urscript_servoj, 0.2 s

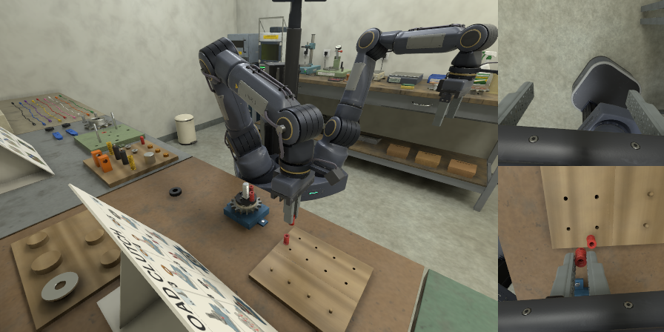R joints -10 28 8 86 -24 73 -17, 490 -146 90, 1 0 -100, 67 -74 0, 13. L joints 2 -14 -15 92 -23 94 8, 272 420 221, 0 0 -100, 48 -88 0, 110. Torso joints 420. Base. Camera 893 -303 464, -86 13 -49, 15 99 -1
servoj([-0.1763, 0.4896, 0.1390, 1.5047, -0.4155, 1.2760, -0.2905]) # right
rq_move(225) # right
servoj([0.0374, -0.2458, -0.2660, 1.6140, -0.4006, 1.6455, 0.1470]) # left
rq_move(0) # left
set_torso([0.420])
set_base([0.000, 0.000, 0.0000])

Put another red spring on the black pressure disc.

servoj([-0.1499, 0.3532, 0.1395, 1.6004, -0.3958, 1.3090, -0.3227]) # right
rq_move(236) # right
set_base([0.000, 0.000, 0.0003])
